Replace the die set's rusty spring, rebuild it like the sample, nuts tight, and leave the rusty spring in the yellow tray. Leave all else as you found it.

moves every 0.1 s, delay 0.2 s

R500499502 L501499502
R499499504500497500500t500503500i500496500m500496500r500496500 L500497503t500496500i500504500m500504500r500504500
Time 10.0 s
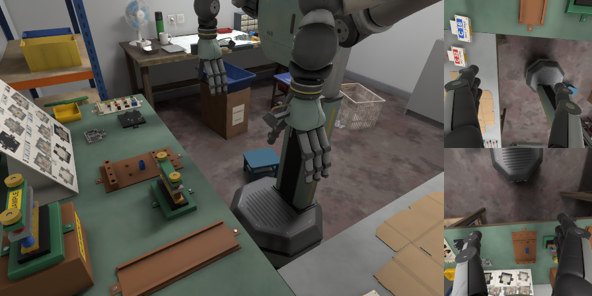C535 R489581472501600500549500413126t500425645i523574647m500574647r477574647e464487539 L538584371499600500451500587126t500576645i523426647m500426647r477426647e609489384

R498499507500492500500t500507500i500493500m500493500r500493500 L498495506t500493500i500508500m500508500r500508500
R494500514500482500500t500510500i500490500m500490500r500490500 L496491510t500490500i500510500m500510500r500510500
R490500523500471500500t500511500i500490500m500490500r500490500 L494488513t500489500i500510500m500510500r500510500
R487499530499461500500t500509499i500490499m500490499r500490499 L494489512t500491500i500510500m500510500r500510500
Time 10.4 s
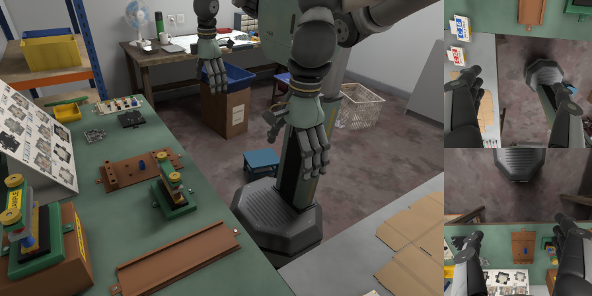C535 R488581474501600500557500418121t500429646i523568647m500568647r477568647e464487540 L538583372499600500451499587121t500571645i523432647m500432647r477432647e609488384

R485499533499455500500t500507499i500489499m500489499r500489499e498494534 L496492510t500492500i500511500m500511500r500511500
R484499534500454500500t500506500i500489500m500489500r500489500e500494533 L498495506t500494500i500511500m500511500r500511500
R485499533501454500500t500506500i500489500m500489500r500489500e500496532 Lt500494500i500511500m500511500r500511500
R487500528500459500500t500507500i500489500m500489500r500489500e500499528 Lt500493500i500511500m500511500r500511500
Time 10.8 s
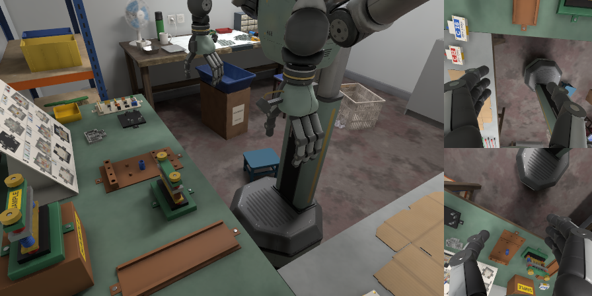C535 R482581486501600499593499464098t500440645i523555646m500555646r477555646e462485553 L535579377500600500451500587098t500560646i523445647m500445647r477445647e607485385

R490500522500468501500t500508500i500489500m500489500r500489500 Lt500492499i500511500m500511500r500511500
R492500517500477501500t500509500i500488500m500488500r500488500 Lt500491499i500512500m500512500r500512500
R495499512500485500500t500510500i500488500m500488500r500488500 L501499501t500491500i500512500m500512500r500512500
R498499507500492500500t500510500i500488500m500488500r500488500 Lt500490500i500512500m500512500r500512500
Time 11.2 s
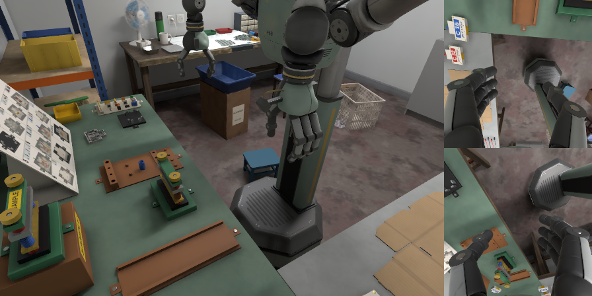C535 R477581497500600500598500519078t500446645i523542646m500542646r477542646e462484566 L535579376499600500451499587078t500553645i523457647m500457647r477457647e607485385

Rt500510500i500495500m500495500r500495500 Lt500490500i500505500m500505500r500505500
Rt500510500i500495500m500495500r500495500 Lt500490500i500505500m500505500r500505500
Rt500510500i500497500m500497500r500497500 Lt500490500i500504500m500504500r500504500
Rt500511500i500497500m500497500r500497500 Lt500489500
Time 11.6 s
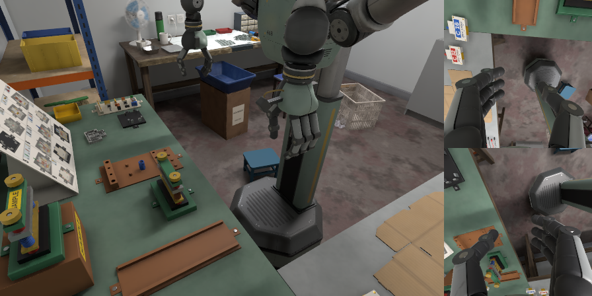C535 R475581499500600499596500529057t500457645i523531647m500531647r477531647e462485569 L535579376499600500451499587057t500543645i523468647m500468647r477468647e607485385

Rt500504499i500497500m500497500r500497500 Lt500495499i500503499m500503499r500503499
Rt500518496i500490498m500490498r500490498 Lt500482496i500510498m500510498r500510498
R501499503t500502500i500499500m500499500r500499500 L501498503t500498500i500501500m500501500r500501500
Rt500504500i500499500m500499500r500499500 Lt500497500i500501500m500501500r500501500
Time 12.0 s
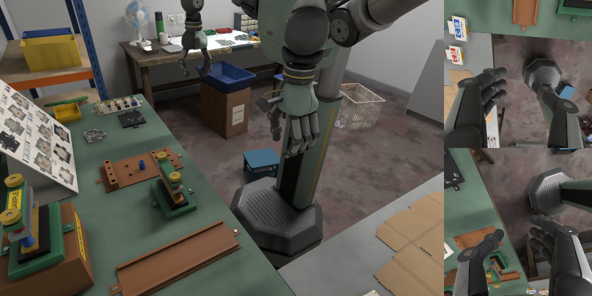C535 R475581499500600500596500529044t500466645i523528647m500528647r477528647e462485569 L535579376499600500451499587043t500533645i523473646m500473646r477473646e607485385

Rt500498501i500504501m500504501r500504501 Lt500503501i500495501m500495501r500495501
hold
hold
Li500499500m500499500r500499500 B501500501
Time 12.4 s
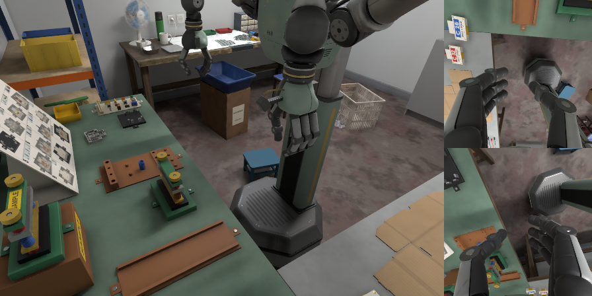C535 R476581500500600500596500529037t500471645i523526646m500526646r477526646e462485570 L535578377499600500451499587037t500529644i523474646m500474646r477474646e607485385

Ri500501500m500501500r500501500 B507501504
B517504511
B528506518
B538508524
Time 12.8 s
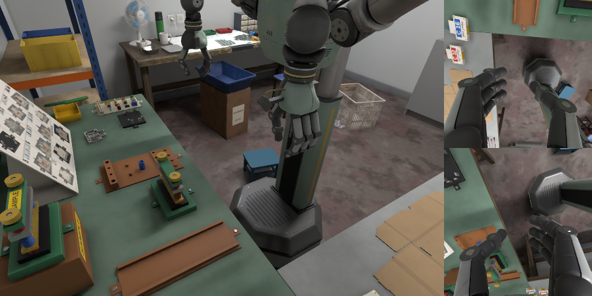C535 R475581498500600499595500530039t500471645i523527647m500527647r477527647e461485568 L536578376499600500451500587039t500529645i523472647m500472647r477472647e607485385

B546510529
B551511533
B551511533
B549511532
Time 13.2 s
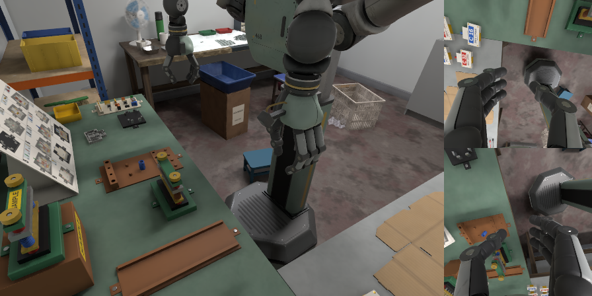C535 R462581477500600499593500537039t500471645i523528647m500528647r477528647e446485549 L533578360500600500444500583039t500529645i523472647m500472647r477472647e604485376

B545511529
B540509526
B531507521
R500499502500500500500 B520504514
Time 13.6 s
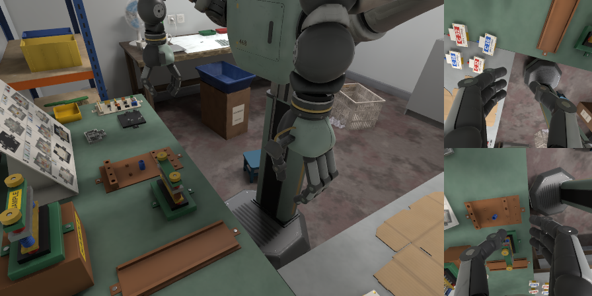C535 R451581451500600500589500546039t500471645i523528647m500528647r477528647e427484521 L533578341499600500436499577039t500529645i523472647m500472647r477472647e602485364

B509502506
hold
hold
hold
